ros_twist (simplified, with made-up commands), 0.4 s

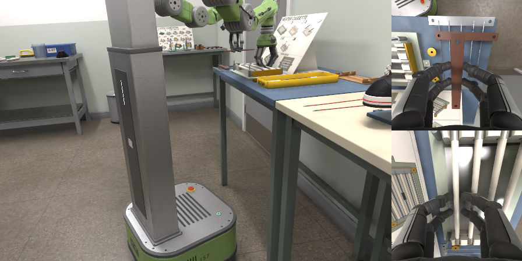R 564 30 861, 0 0 -100, -94 35 0, 15, tips 18 -15 146, 18 16 146, -18 16 147, -18 -15 147. L 593 299 925, 1 0 -100, 36 93 0, 16, tips 18 16 146, 18 -16 146, -18 -16 146, -18 16 146. Base. Camera -446 -997 1055, 46 81 -35, 86 -51 -6

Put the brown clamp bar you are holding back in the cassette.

right_twist: {linear: {x: -0.011, y: -0.073, z: 0.135}, angular: {x: 0.00, y: 0.00, z: 0.00}}
right_gripper: {position: 0.017}
right_thumb: {thumb_x: 0.000, thumb_y: -0.003, thumb_z: 0.000}
right_index: {index_x: 0.000, index_y: 0.000, index_z: 0.000}
right_middle: {middle_x: 0.000, middle_y: 0.003, middle_z: -0.001}
right_ring: {ring_x: 0.000, ring_y: -0.003, ring_z: 0.000}
left_twist: {linear: {x: -0.030, y: -0.079, z: -0.002}, angular: {x: 0.00, y: 0.00, z: 0.00}}
left_gripper: {position: 0.001}
left_thumb: {thumb_x: 0.000, thumb_y: 0.002, thumb_z: 0.001}
left_index: {index_x: 0.000, index_y: 0.000, index_z: 0.000}
left_middle: {middle_x: 0.000, middle_y: 0.001, middle_z: -0.003}
left_ring: {ring_x: 0.000, ring_y: 0.000, ring_z: 0.000}
cmd_vel: {linear: {x: 0.000, y: 0.000}, angular: {z: 0.000}}
